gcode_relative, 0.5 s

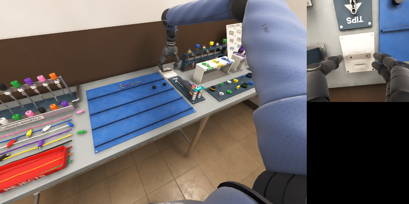R 979 -361 40, 0 0 -100, -3 100 0, 86, tips 0 -55 177, 15 54 179, -15 53 178. Base. Head -14 44. Camera 138 -25 537, 69 -17 -70, -24 -97 0

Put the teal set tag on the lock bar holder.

G91 G1 X-91.2 Y-18.6 Z47.0 A0.0 B0.0 C0.0 S86.0
